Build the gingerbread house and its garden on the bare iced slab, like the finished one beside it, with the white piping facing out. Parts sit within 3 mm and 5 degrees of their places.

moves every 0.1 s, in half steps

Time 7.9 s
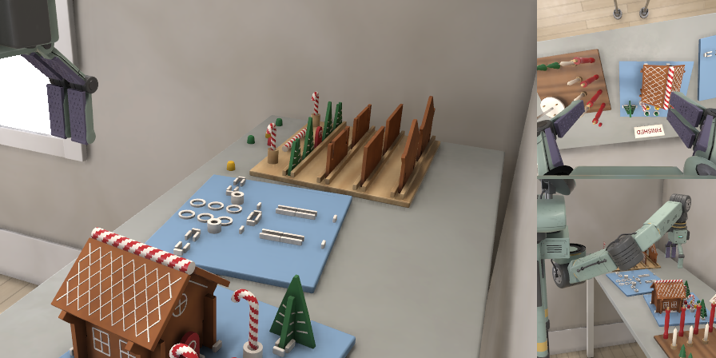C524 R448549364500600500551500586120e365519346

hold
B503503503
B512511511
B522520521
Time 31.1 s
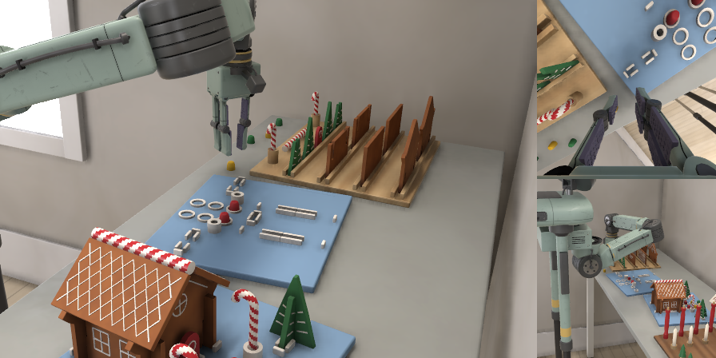C524 R485600518499600499419499441029e477534429

R494522569501488498500
R497530546
R499528524503498500500
R499520507
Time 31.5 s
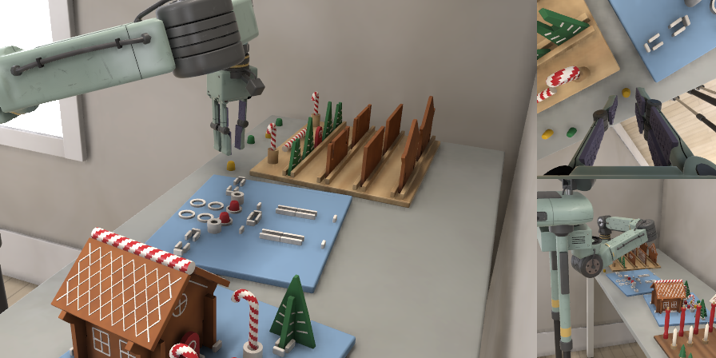C524 R484605529500600499423499437029e479537440

R501512498
R501508498
R500506500
hold
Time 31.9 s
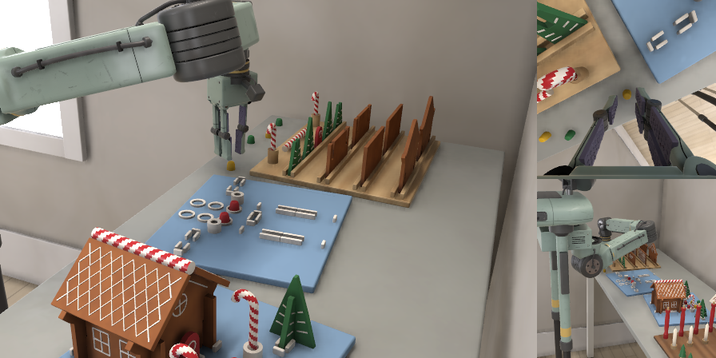C524 R485608529500600500423500437029e480538439

hold
hold
R500512500
R500524500
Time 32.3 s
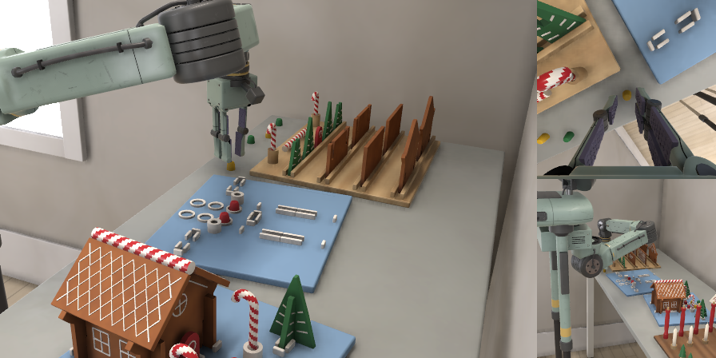C524 R485609529500600500423500437029e480539439

R500526500
R500520500
R498514499
R498510499
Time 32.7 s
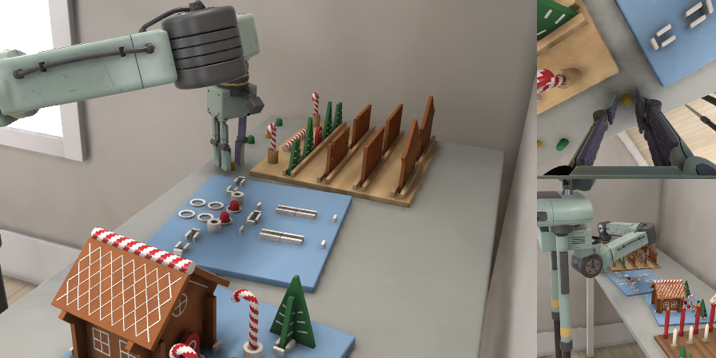C524 R484613529500600500423500437029e480541439

hold
hold
R502500501500500500483
hold
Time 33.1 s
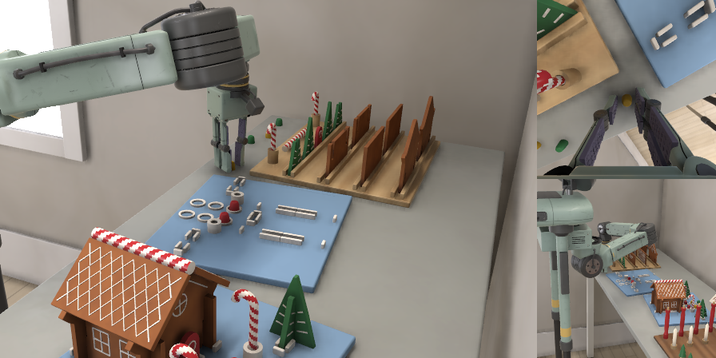C524 R485614529500600500423500437025e480541440

R500500500
hold
hold
hold
hold
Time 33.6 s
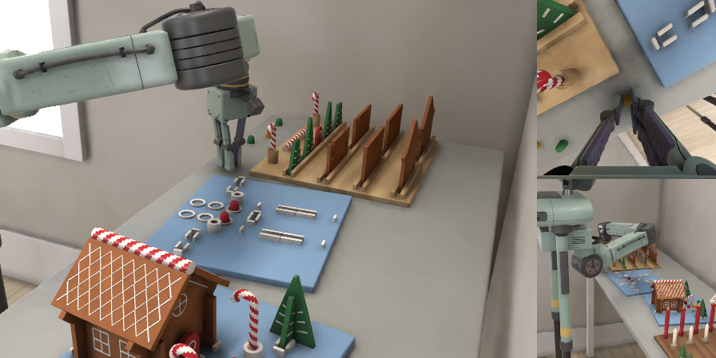C524 R484614529500600500423500437014e480541440

hold
R500486497
R499470492
R497458468500498500500
